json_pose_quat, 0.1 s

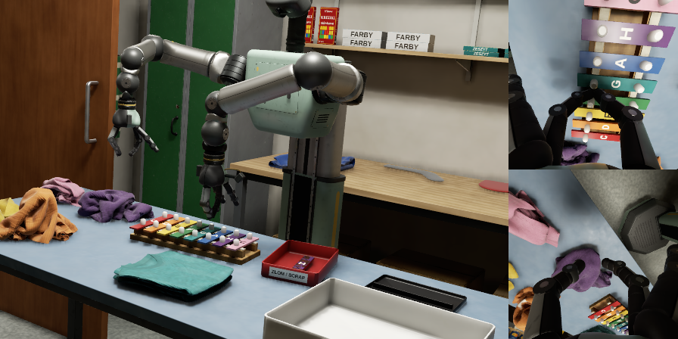R 448 -383 985, 0 0 -100, -90 43 0, 24, tips 0 -22 145, 23 102 129, 0 20 147, -23 102 129. L 503 111 895, -5 -1 -100, 97 25 -5, 0, tips 0 10 146, 23 -101 131, 0 -6 146, -23 -100 132. Base. Camera 1764 1395 1380, -73 -66 -19, -68 73 8
{"right": {"position": [0.448, -0.383, 0.985], "rotation": [0.001, -0.534, 0.846, 0.001], "gripper": 0.024, "thumb": [0.000, -0.022, 0.145], "index": [0.023, 0.102, 0.129], "middle": [0.000, 0.020, 0.147], "ring": [-0.023, 0.102, 0.129]}, "left": {"position": [0.503, 0.111, 0.895], "rotation": [0.015, -0.612, -0.791, 0.020], "gripper": 0.000, "thumb": [0.000, 0.010, 0.146], "index": [0.023, -0.101, 0.131], "middle": [0.000, -0.006, 0.146], "ring": [-0.023, -0.100, 0.132]}, "base": [0.000, 0.000, 0.000]}

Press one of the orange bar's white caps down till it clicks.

{"right": {"middle": [0.000, 0.021, 0.147]}, "left": {"thumb": [0.000, -0.012, 0.134], "index": [0.023, -0.095, 0.136], "middle": [0.000, 0.024, 0.127], "ring": [-0.023, -0.096, 0.135]}}
